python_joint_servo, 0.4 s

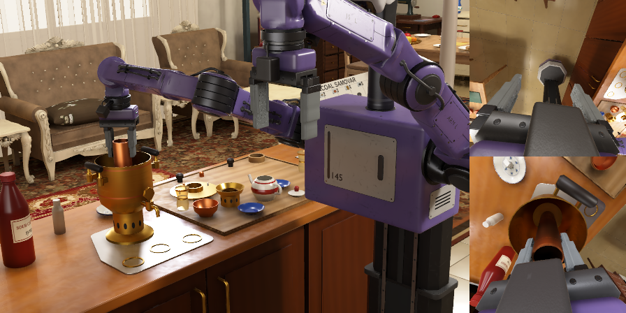R joints 115 -4 -89 91 100 -110 88, 375 -585 1175, 0 -1 -100, -66 76 0, 48. L joints 140 -3 20 24 56 -157 80, 559 173 1409, 0 0 -100, 0 -100 0, 94. Torso joints 826. Base. Camera 1333 890 1684, -65 -70 -29, -73 69 -3
right.servo_j([2.013, -0.075, -1.559, 1.595, 1.745, -1.921, 1.527])
right.gripper.move(0.048)
left.servo_j([2.440, -0.049, 0.342, 0.422, 0.984, -2.745, 1.392])
left.gripper.move(0.094)
torso.move(0.826)
base.move(0.000, 0.000, 0.000)

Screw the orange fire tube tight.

right.servo_j([1.997, -0.064, -1.541, 1.602, 1.755, -1.903, 1.631])
right.gripper.move(0.037)
left.servo_j([2.402, -0.064, 0.360, 0.351, 1.069, -2.859, 1.498])
